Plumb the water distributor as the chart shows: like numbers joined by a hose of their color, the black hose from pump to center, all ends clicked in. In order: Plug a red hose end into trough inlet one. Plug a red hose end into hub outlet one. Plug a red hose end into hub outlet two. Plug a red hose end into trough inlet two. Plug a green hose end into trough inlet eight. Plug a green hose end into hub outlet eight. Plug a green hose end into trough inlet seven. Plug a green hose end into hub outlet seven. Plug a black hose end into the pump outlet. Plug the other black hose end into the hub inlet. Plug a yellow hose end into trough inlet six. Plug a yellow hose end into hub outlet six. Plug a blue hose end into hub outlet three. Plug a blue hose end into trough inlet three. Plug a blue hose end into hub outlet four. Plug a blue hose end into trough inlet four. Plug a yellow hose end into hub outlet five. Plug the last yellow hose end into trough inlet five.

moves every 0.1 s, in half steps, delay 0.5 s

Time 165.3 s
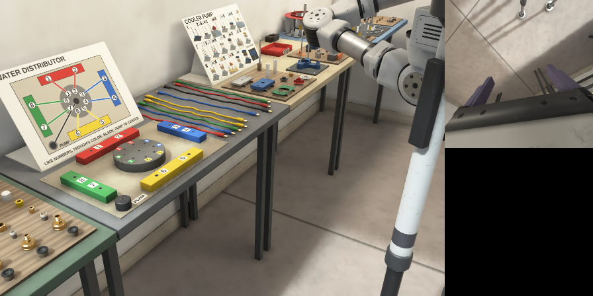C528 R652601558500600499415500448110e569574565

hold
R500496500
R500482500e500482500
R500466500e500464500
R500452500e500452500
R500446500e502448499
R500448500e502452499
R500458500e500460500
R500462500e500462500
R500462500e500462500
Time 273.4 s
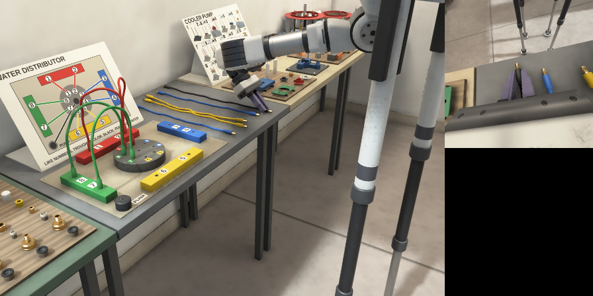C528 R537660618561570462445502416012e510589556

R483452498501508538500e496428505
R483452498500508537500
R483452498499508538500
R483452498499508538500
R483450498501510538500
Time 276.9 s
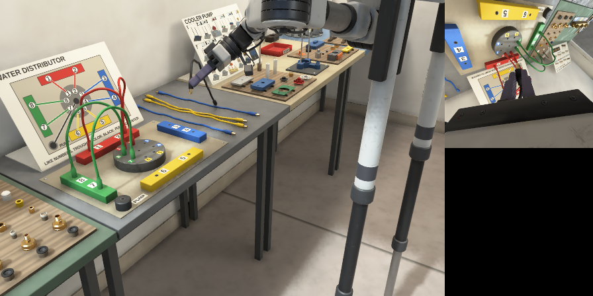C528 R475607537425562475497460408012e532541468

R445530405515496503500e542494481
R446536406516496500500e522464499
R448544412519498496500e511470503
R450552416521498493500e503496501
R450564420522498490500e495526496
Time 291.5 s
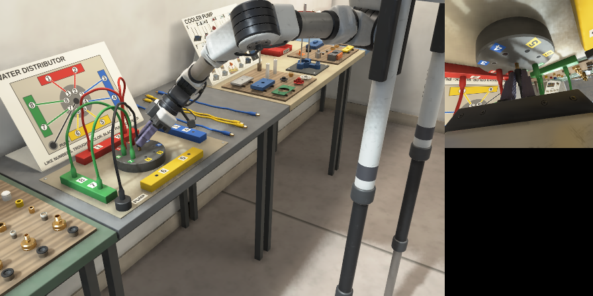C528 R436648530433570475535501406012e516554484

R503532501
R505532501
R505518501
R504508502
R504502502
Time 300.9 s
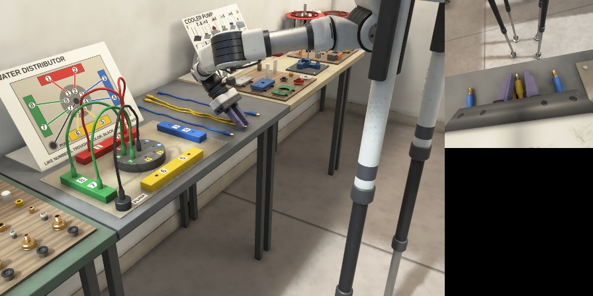C528 R517659582561570463447502415022e504578526

R488500511
hold
hold
hold
hold
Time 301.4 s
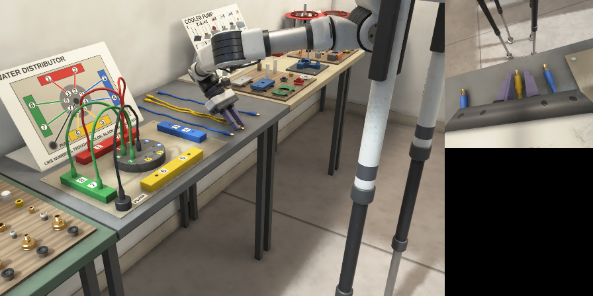C528 R512659581558570459441502419022e503579528

R499500503500504500500
R499500505500506500500
hold
R499502503500502500500
hold
R500500500500500500478
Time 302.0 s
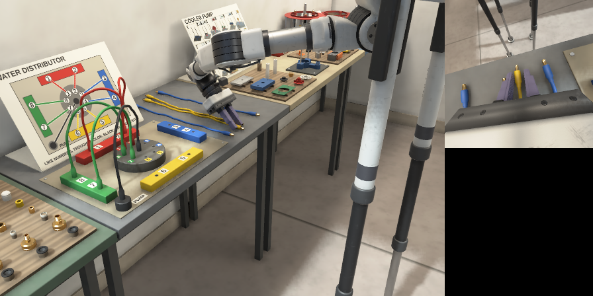C528 R511660582558570459441502420022e504579530

hold
hold
hold
hold
hold
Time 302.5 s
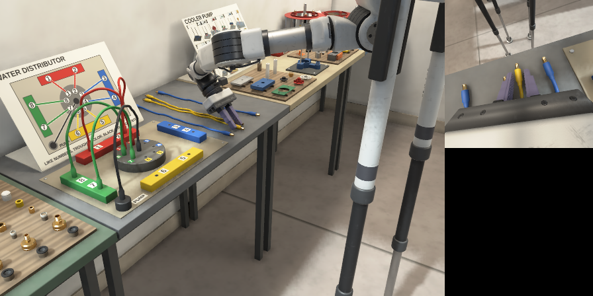C528 R511660583557570457438502421022e504579532

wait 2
R497456499500502507500e496460489
R495416499502504515500e493428476
R491414496503504526500e495418471
R489438493501506534500e500426479
R485450495500506537500e503428482
R485452495503506537500
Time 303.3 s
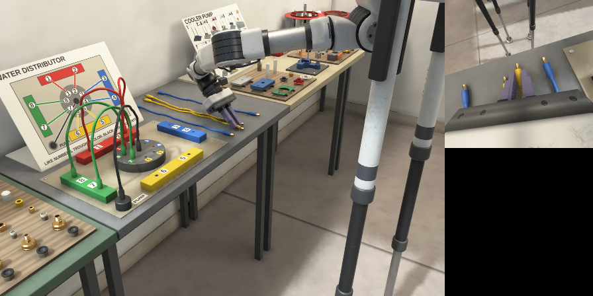C528 R511660583557570457438502421012e504579532

R485452495503506537500
R485454495501508538500
R486454496501508538500
R486452496503506537500
R485450495503506537500e519432494
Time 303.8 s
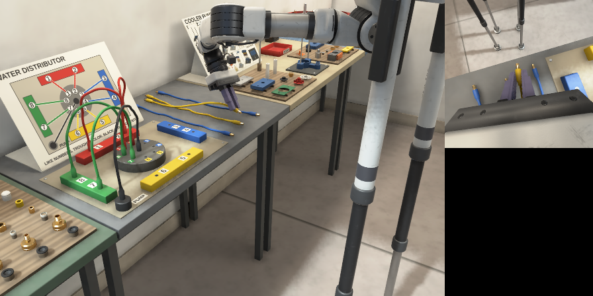C528 R508642582536582456436487424012e503560526

R484450493501506538500e516452491
R484452493501506538500e510474485
R483454491503506537500e511474482
R483454487503506537500e508482474
R484454484504504539500e509482472
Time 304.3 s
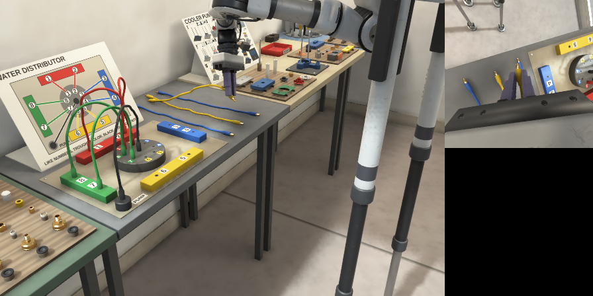C528 R505630580503590457440467427012e506544523

R479456480506504538500e515474473
R476458474507504537500e514480464
R475462468510502538500e511498455
R472466459510500538500e514494448
R465474444514498536500e521494433
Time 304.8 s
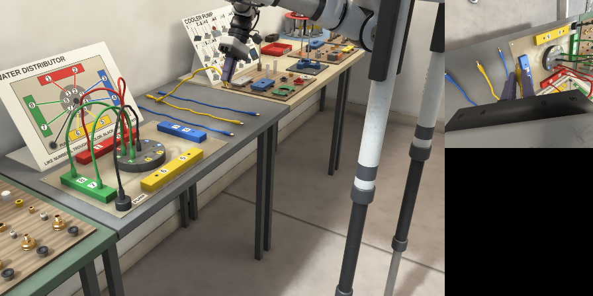C528 R501617578469586459451449430012e509535518

R462484430517496534500e523516408
R458500415523494528500e535528388
R453512405525492523500e552524378
R451518399527490519500e564540371
R454522400528490516500e574562368
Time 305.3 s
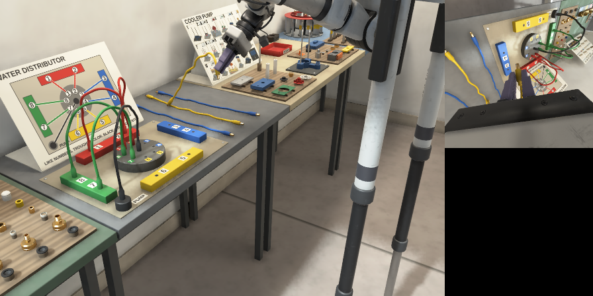C528 R494607570441573466469440426012e513531508

R454524400528490516500e585556380
R452528401527492515500e594544398
R452532403525492511500e593540412
R450536404527492507500e592544427
R448546410527494503500e584544441
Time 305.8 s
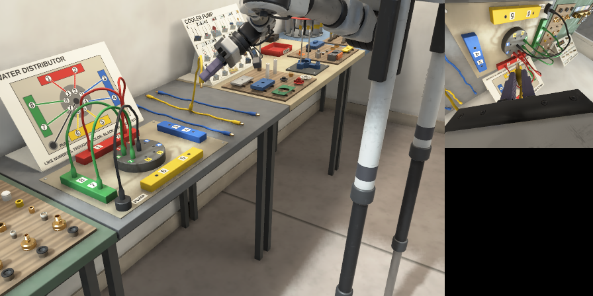C528 R483607548426563475488451414012e524537479

R449554414526496497500e568522459
R448562421526498490500e538484485
R449568428526500485500e514470501
R455574438525500483500e501490502
R461578448521500484500e495518499
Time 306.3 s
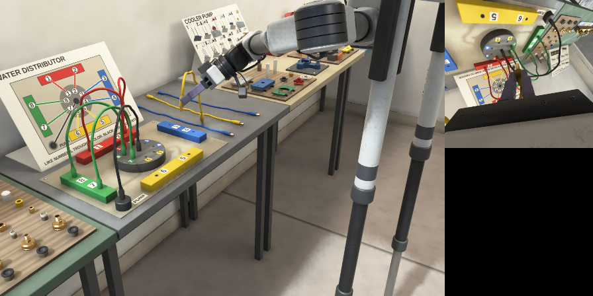C528 R470614522421559483501473404012e547550453

R476576470e489540497
R491570489504500495500e491548496
R498542501e491536501
Re499512498
R500500500
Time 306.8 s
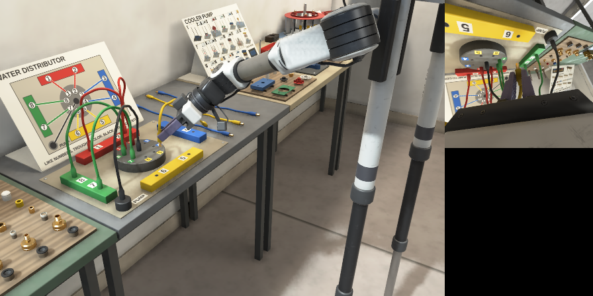C528 R456631502426568496502496400012e556550448

hold
hold
hold
hold
hold
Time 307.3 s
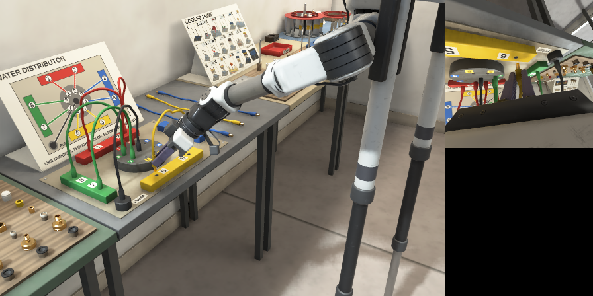C528 R453645498430571500502501400012e554559448

hold
R503508501
R504516502
R503520501498500501500
R502516499
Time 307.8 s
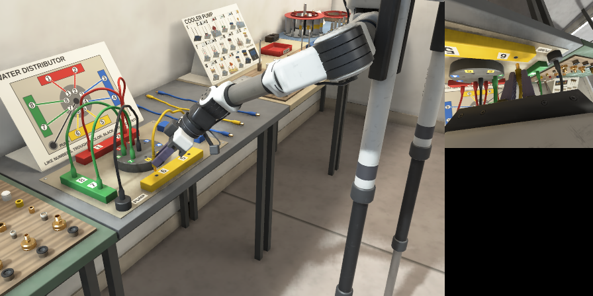C528 R453645498430571500502501400012e554559448

R500512500
hold
R498504501
R496502500
R497508499
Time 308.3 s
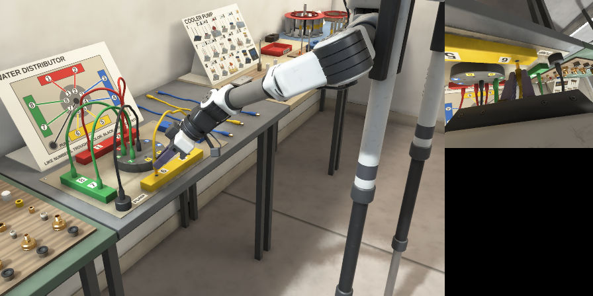C528 R454647498430571499502501400012e554562447

R498512501
Re500510500
R498506501
hold
hold
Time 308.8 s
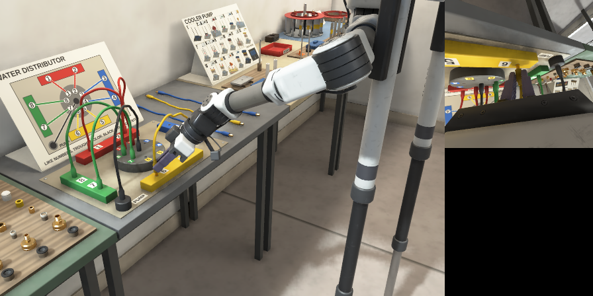C528 R453649498430571499502500400012e554563447

hold
hold
R498508501
R500512500
R500518500
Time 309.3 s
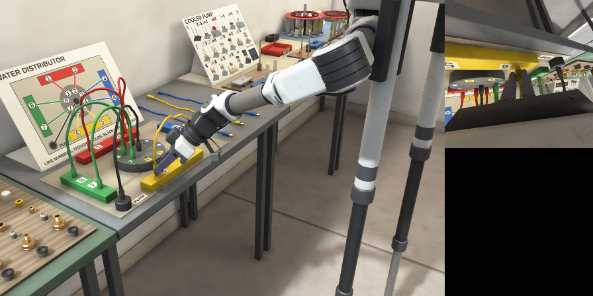C528 R454650498429571499502500400012e554565447

R498522501502500499500
R498522501
R498516501
R498512501e492494502
R498508501
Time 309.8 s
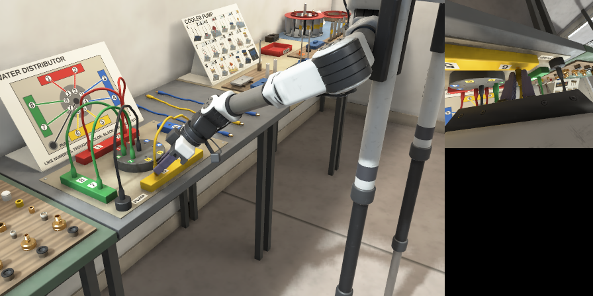C528 R454651498429570499502500400012e554565447

R498502501
R498500501
R498498501
hold
hold
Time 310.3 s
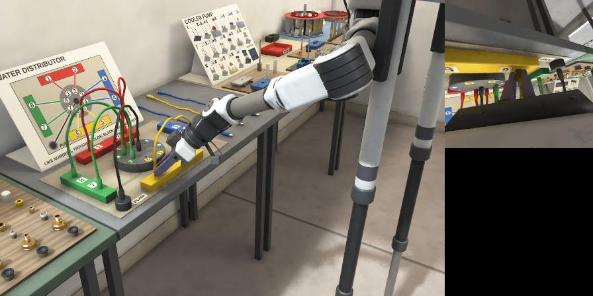C528 R454652498428570499502501400012e555567447

R500498500500500500514
hold
hold
hold
hold
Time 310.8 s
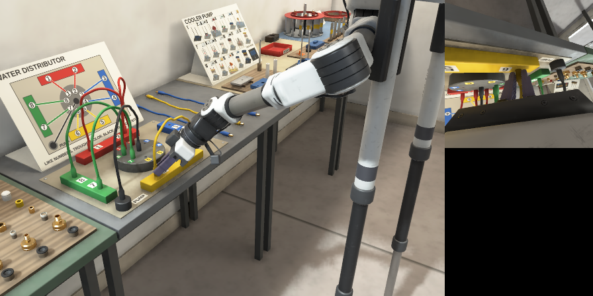C528 R453652498430571499502501400012e554565448

R500502500
hold
hold
R500500500
hold
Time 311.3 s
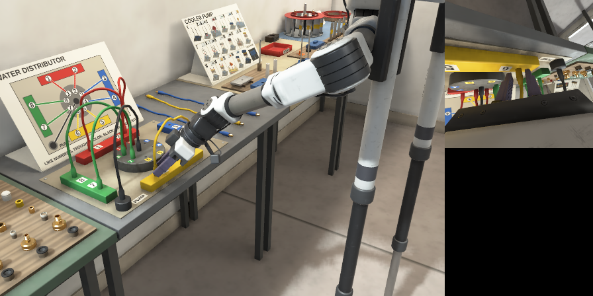C528 R453651498430571499502500400026e554565448

hold
R531470505500498500500e515456494
R561444514502496496500e518408499
R568444535503488489500e496406514
R559466558505478481500e470438524
R549482573508474477500e452464532
R545486575509472476500e444476539
R545488575507472475500e441482541
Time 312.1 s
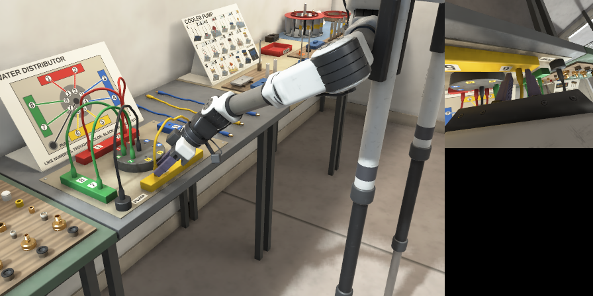C528 R456650499430571499502501400026e555562447

R544488576507472475500e440488544
R542488577508474477500e442494544
R541488576509474476500e448502541
R538490575509472476500e447506544
R533494573510472478500e450512542
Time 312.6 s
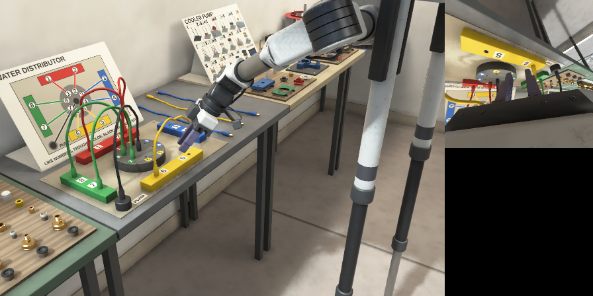C528 R471640513442581492520504402026e548547453

R526498570510474478500e454518540
R519502565513474479500e458524540
R512504565514472480500
R507508561515472482500
R502512559516472484500
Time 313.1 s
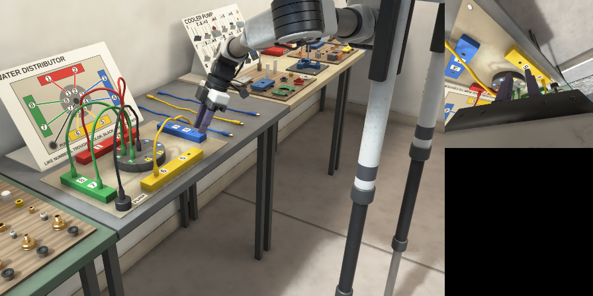C528 R482637533464592486545504411026e533546465

R496514558518472483500
R491516556518472483500
R485518555519474485500e481538523
R484520553518474487500e484532521
R483518551518472487500
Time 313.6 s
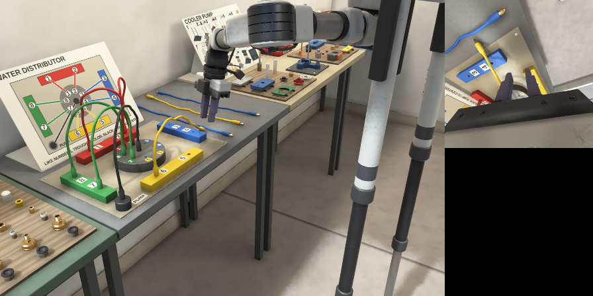C528 R487638550485598491566503425026e523552474

R483518551517472486500
R485516550517474486500
R490512531512484493500
R495504512
hold
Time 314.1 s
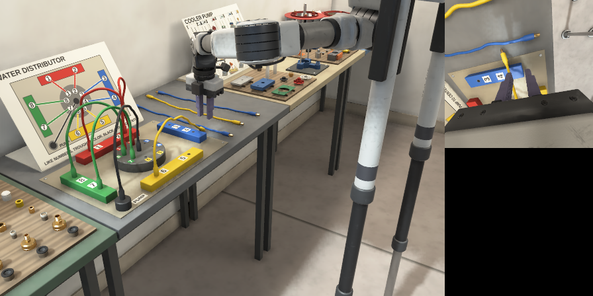C528 R484642565500600505583503444026e517563481

R500498500500500500500
R502500499
hold
hold
hold
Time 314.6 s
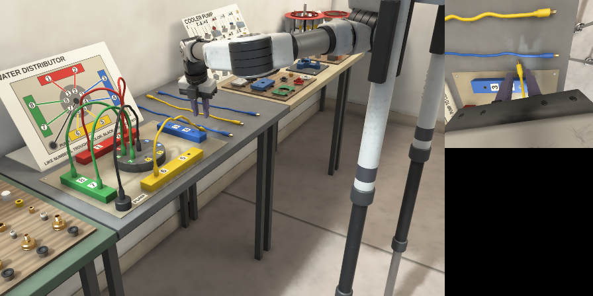C528 R481645574507598517592501460026e514571485

R498522501
R498544501500498500500
R500548500
R500540500
R500532500
R500526500
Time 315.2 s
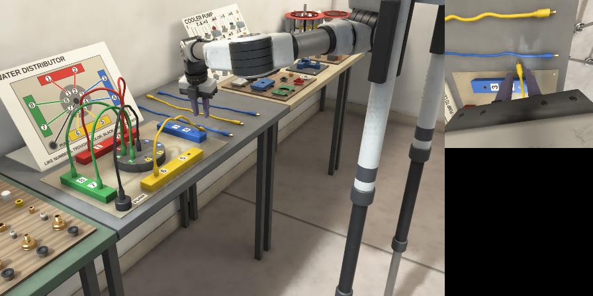C528 R481645574507598517592501460026e514571484

R500516500
Re498496504
R500500500
hold
hold
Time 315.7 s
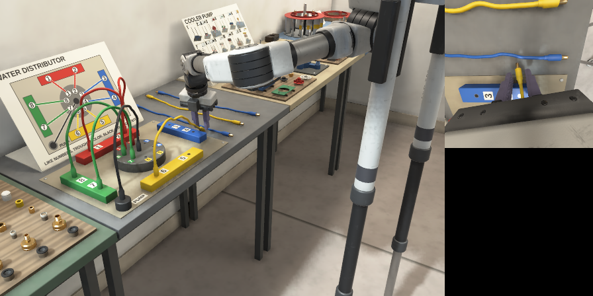C528 R481656574507598517592500461026e514577486

R500500500500500500474
hold
hold
hold
hold
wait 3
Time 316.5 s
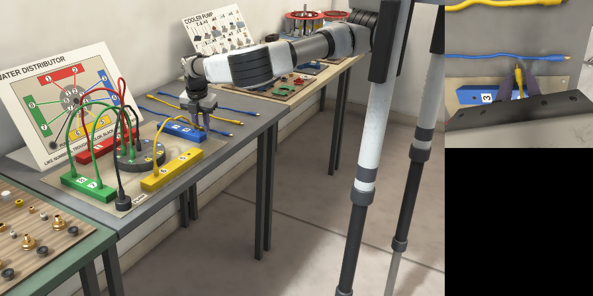C528 R481657574507598517592501461026e514577486

R496462498491508508500
R492428491482518517500
R482430473478524522500
R470458452480524521500e502442496
R461480437480522521500e510450485
R459488429478522522500e512460484
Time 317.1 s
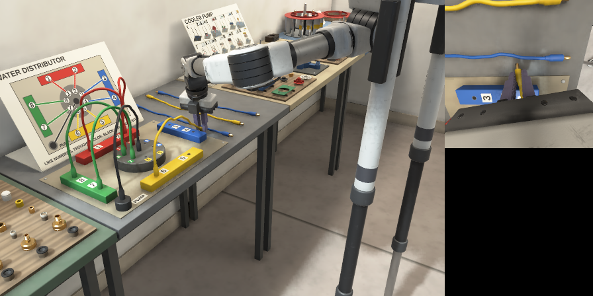C528 R481657574507598517592501461013e514577486

R458490427478522522500e513466483
R457490428478522522500e516468479
R457490428478522522500e518470478
R457490428478524522500e519470477
R457490428480524521500e521470476
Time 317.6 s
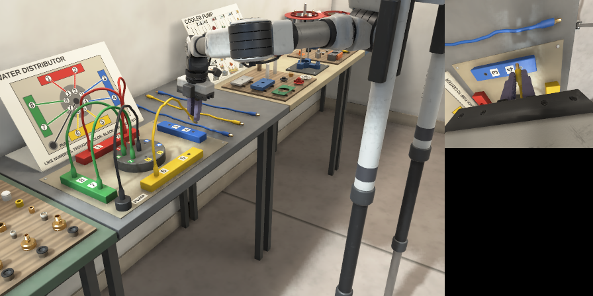C528 R474644563489599499581508442013e514562485

R457488428480522521500e521474476
R458488430478522522500e520476479
R458490430479522524500e522480478
R454494436481524523500e520486479
R453502442480522521500e513496483
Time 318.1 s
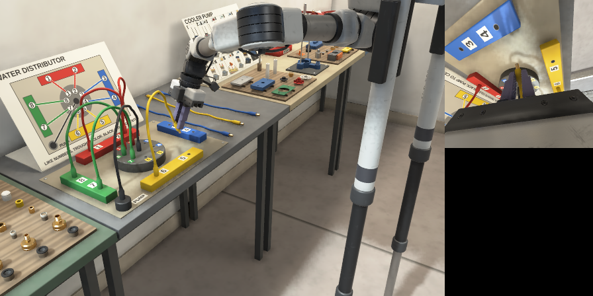C528 R463642544467593484565510425013e518554480

R447514456480522521500e500512496
R448524470481520520500e492524502
R466518485489512513500
R488508495
hold
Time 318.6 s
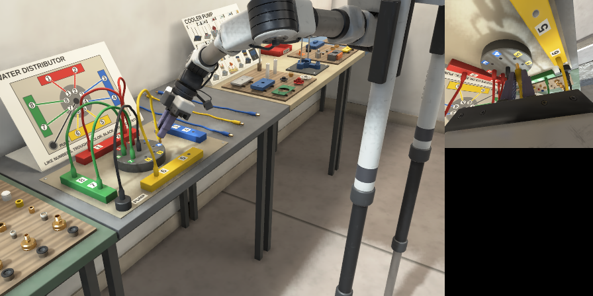C528 R451640526446581477546506411013e524548474

R501500502
hold
hold
R500508500
R501516502499500498500
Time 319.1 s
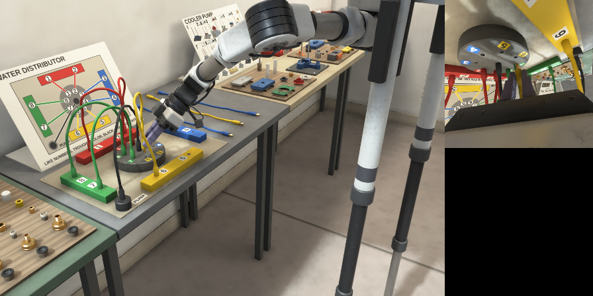C528 R442644521434571475536501407013e523552474

R503520501
R503516501
R500512500
hold
R496504498
R496504498
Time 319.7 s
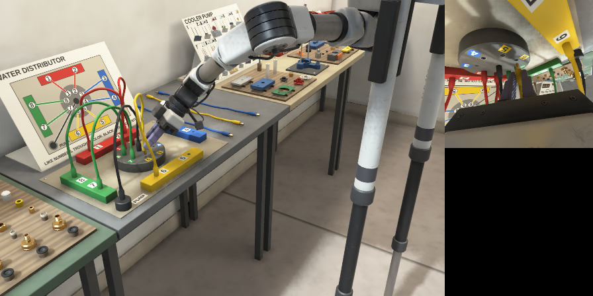C528 R443646521435572475536500407013e523553474

R497508499
R498512501
R500512500
hold
hold
